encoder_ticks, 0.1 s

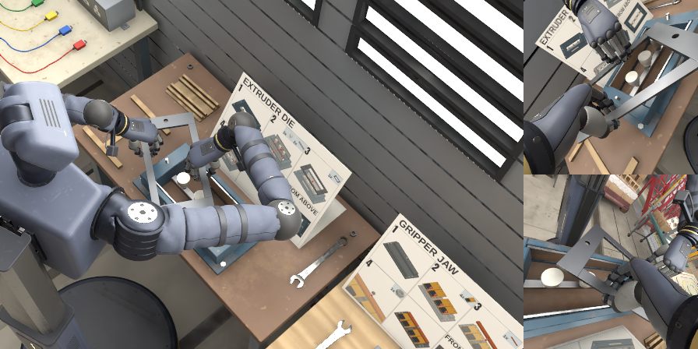R joints 68 50 -84 99 112 -78 -89, 425 -176 965, 0 0 -100, -66 75 1, 15, tips 15 32 124, 22 62 126, 4 63 126, -12 63 122, -28 57 110. L joints 46 32 -71 124 35 -72 33, 409 0 964, -1 0 -100, -65 76 1, 15, tips 15 -32 124, 22 -62 126, 5 -63 126, -12 -63 122, -28 -59 109. Torso joints 799. Base. Camera -397 -683 2677, 46 19 -87, 47 -88 6
2816,2615,1096,3169,3317,1161,1032,15,15,32,124,22,62,126,4,63,126,-12,63,122,-28,57,110,2566,2417,1239,3460,2450,1231,2421,15,15,-32,124,22,-62,126,5,-63,126,-12,-63,122,-28,-59,109,799,0,0,2048

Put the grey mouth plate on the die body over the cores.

2830,2624,1087,3148,3323,1105,948,1,18,61,112,20,43,119,5,53,122,-12,58,120,-28,58,110,2543,2342,1219,3482,2345,1126,2539,0,17,-60,113,20,-44,119,5,-53,122,-13,-58,120,-28,-59,109,799,0,0,2048
